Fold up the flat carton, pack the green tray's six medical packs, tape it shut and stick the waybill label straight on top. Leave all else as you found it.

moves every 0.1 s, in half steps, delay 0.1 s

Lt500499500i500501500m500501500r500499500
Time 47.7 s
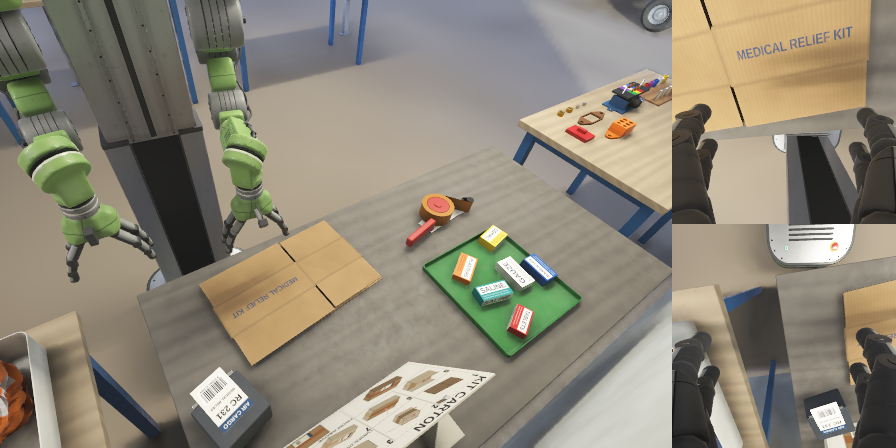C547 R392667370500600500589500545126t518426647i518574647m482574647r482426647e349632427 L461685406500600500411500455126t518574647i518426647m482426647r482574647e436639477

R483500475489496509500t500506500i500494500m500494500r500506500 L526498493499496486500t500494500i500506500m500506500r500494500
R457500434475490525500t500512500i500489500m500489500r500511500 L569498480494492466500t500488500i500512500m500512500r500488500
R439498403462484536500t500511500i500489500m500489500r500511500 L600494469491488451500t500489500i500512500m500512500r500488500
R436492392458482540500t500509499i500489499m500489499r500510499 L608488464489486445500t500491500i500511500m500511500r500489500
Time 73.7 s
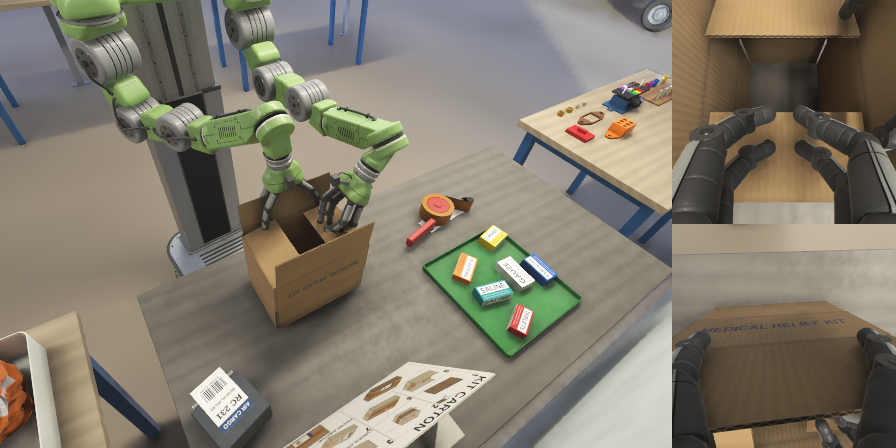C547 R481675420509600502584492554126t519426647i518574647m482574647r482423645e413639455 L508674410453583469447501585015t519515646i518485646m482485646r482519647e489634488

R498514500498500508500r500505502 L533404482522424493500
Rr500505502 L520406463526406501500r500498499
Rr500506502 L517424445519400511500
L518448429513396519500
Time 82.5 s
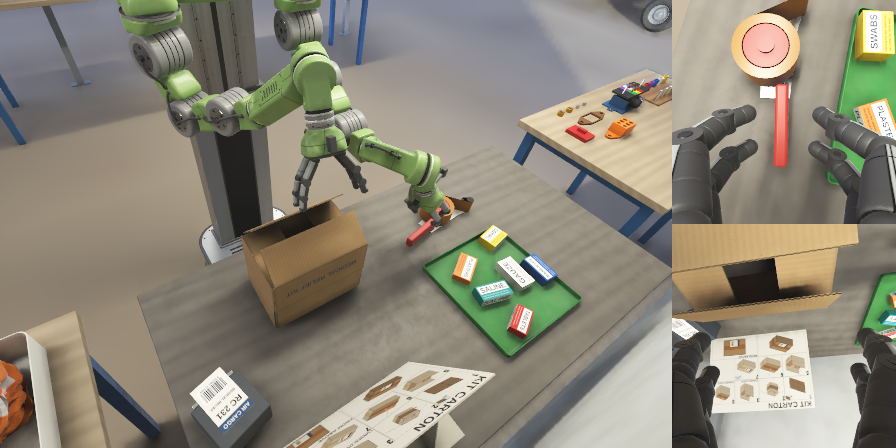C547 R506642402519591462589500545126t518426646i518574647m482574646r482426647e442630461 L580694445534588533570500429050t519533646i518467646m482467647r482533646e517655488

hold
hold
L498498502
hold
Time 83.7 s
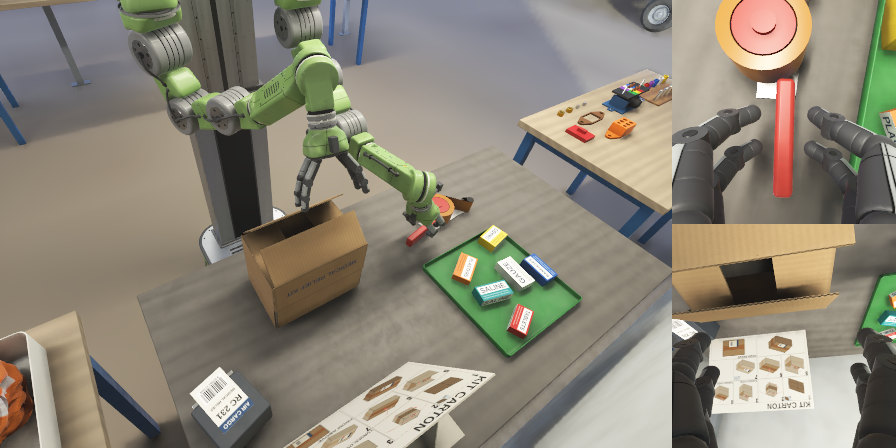C547 R507642402519591462589500545126t518426646i518574647m482574646r482426647e442630461 L583712449533588534571500430041t519528646i518471646m482471647r482528646e517657491

L511536517t500495499i500507499m500508498r500493499
L509530515t500501501i500498501m500498501r500503501
L505518510
hold
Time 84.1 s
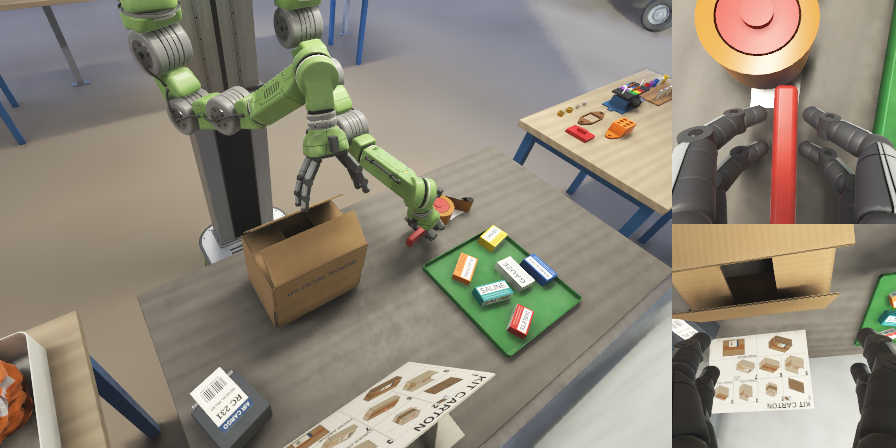C547 R507642402519591462589500545126t518426646i518574647m482574646r482426647e442630461 L586719452533588533571500430032t519525646i518476646m482477646r482524646e518658492

hold
Lt500497500i500503500m500503500r500498500
Lt500494500i500505500m500505500r500495500
Lm500505500
Lt500494500i500505500m500505500r500496500
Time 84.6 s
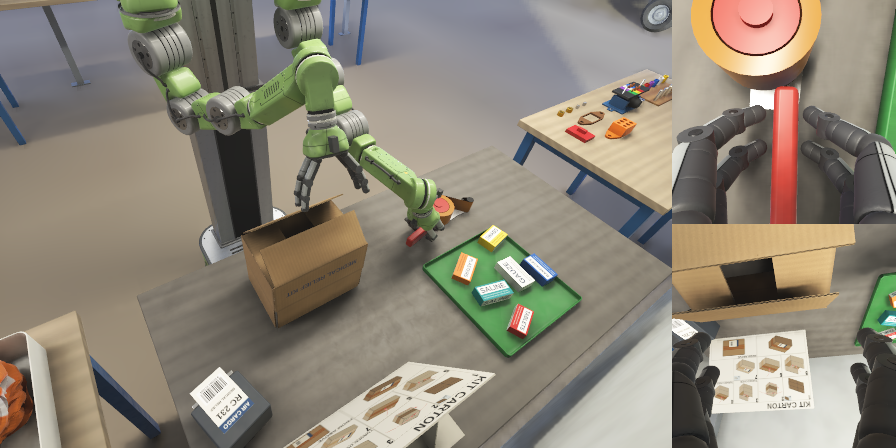C547 R507642402519591462589500545126t518426646i518574647m482574646r482426647e442630461 L586720452533588533571500429030t519523647i518477646m482477647r482524646e518658493

Lt500494500i500505500m500505500r500496500
Lt500494500i500505500m500505500r500496500
Lt500500499i500505500m500505500r500496500
Lt500501499i500500499m500501500r500496500
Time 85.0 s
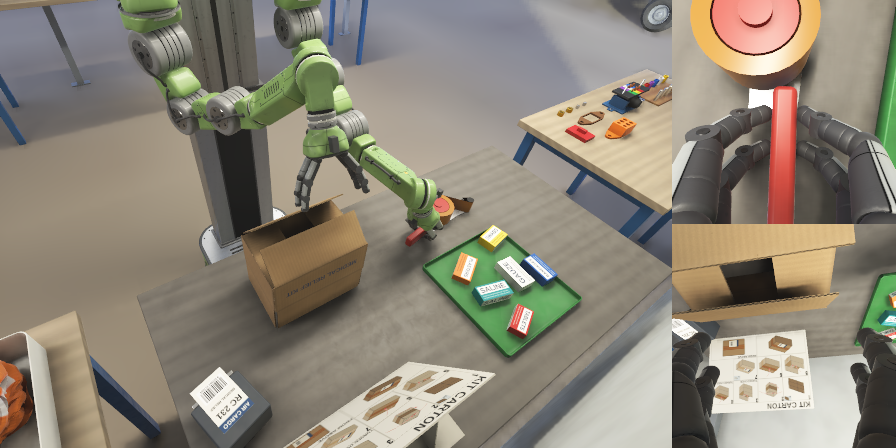C547 R507642402519591462589500545126t518426646i518574647m482574646r482426647e442630461 L586720452533588533571500429019t519517647i518482647m482482647r482519646e518658493

Li500500499m500500499r500499500
Lt500486495i500515494m500516493r500485494
Lt500476490i500531485m500531484r500471485
Lt500469484i500540476m500541475r500461476
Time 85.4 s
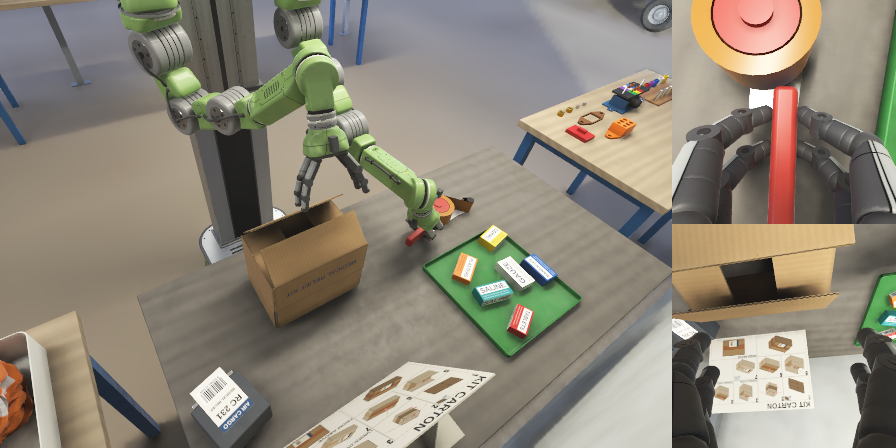C547 R507642402519591462589500545126t518426646i518574647m482574646r482426647e442630461 L586720452533588533571500429017t519517646i518484646m482483646r482516646e518658493

Lm500540476
Li500538477r500463478
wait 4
L496494502
hold
hold
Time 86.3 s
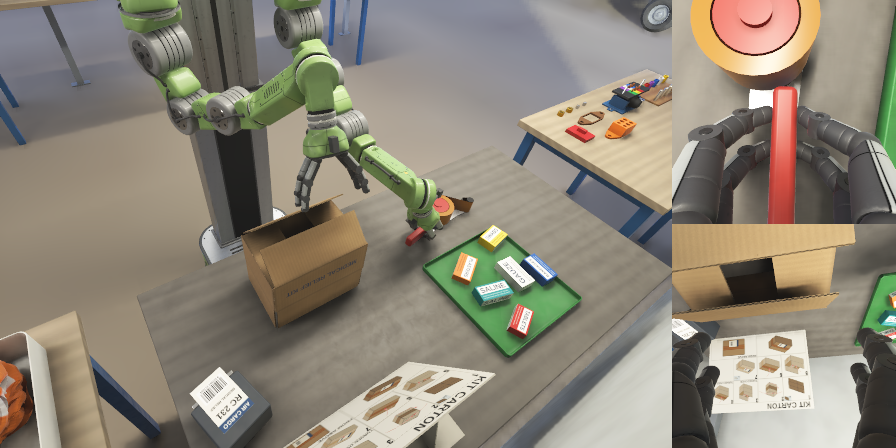C547 R507642402519591462589500545126t518426646i518574647m482574646r482426647e442630461 L586720452533588533571500429015t519516646i518484646m482484646r482516645e518659493

hold
L498478502
L498456502
L498432500
R496498502504502498500t500504500i500497500m500497500r500502500 L496418496498498498500i500540475r500464479
